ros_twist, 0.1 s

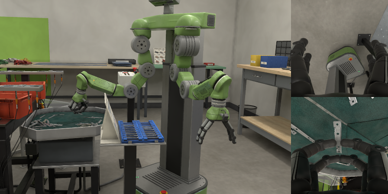R 401 -464 57, 4 -34 -94, 99 13 0, 6, tips 18 -13 131, 18 10 131, -18 7 130, -18 -6 130. L 245 539 114, 0 0 -100, 83 -56 0, 126, tips 18 74 147, 18 -74 147, -18 -74 147, -18 74 147. Base. Camera 1234 1228 514, -64 -75 -18, -77 64 2

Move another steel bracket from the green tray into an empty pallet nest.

right_twist: {linear: {x: 0.141, y: 0.255, z: 0.007}, angular: {x: 0.02, y: 0.02, z: 0.48}}
right_gripper: {position: 0.000}
right_thumb: {thumb_x: 0.000, thumb_y: 0.000, thumb_z: 0.000}
right_index: {index_x: 0.000, index_y: -0.012, index_z: -0.006}
right_middle: {middle_x: 0.000, middle_y: -0.010, middle_z: -0.003}
right_ring: {ring_x: 0.000, ring_y: 0.000, ring_z: 0.000}
left_twist: {linear: {x: 0.000, y: 0.000, z: 0.000}, angular: {x: 0.00, y: 0.00, z: 0.00}}
left_gripper: {position: 0.126}
left_thumb: {thumb_x: 0.000, thumb_y: 0.000, thumb_z: 0.000}
left_index: {index_x: 0.000, index_y: 0.000, index_z: 0.000}
left_middle: {middle_x: 0.000, middle_y: 0.000, middle_z: 0.000}
left_ring: {ring_x: 0.000, ring_y: 0.000, ring_z: 0.000}
cmd_vel: {linear: {x: 0.000, y: 0.000}, angular: {z: 0.00}}
